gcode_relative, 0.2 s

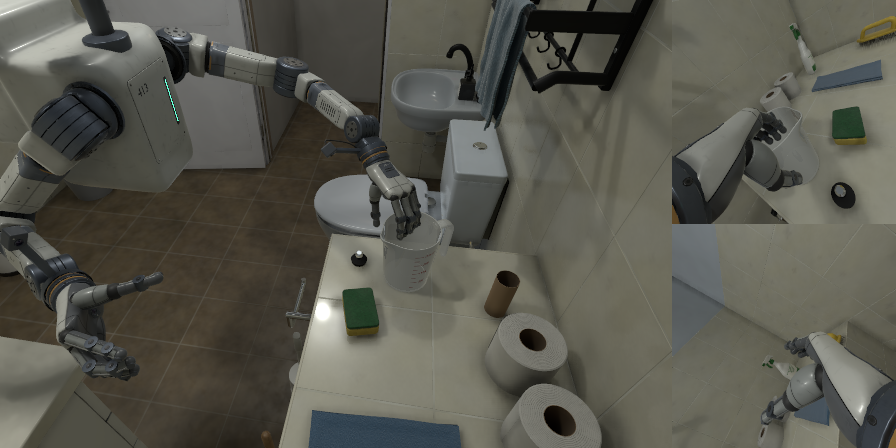R 286 -440 1015, 97 16 17, 16 -99 0, 96, tips 15 -12 123, 21 106 124, 4 106 125, -13 107 122, -28 104 102. L 592 -62 861, 10 -32 -94, -68 67 -30, 64, tips 15 -6 125, 21 -87 125, 4 -82 126, -13 -82 123, -28 -89 109. Camera 586 -680 1433, -13 72 -68, 99 16 -1

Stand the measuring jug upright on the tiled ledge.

T2 G91 G1 X-0.1 Y-0.4 Z21.7 A0.0 B0.0 C0.0 S72.9
T2 M100 (thumb) 0.2 -1.2 -0.3
T2 M100 (index) 0.1 -1.6 -0.1
T2 M100 (middle) 0.0 -2.2 -0.3
T2 M100 (ring) 0.0 -3.9 -0.6
T2 M100 (little) 0.5 2.0 0.9
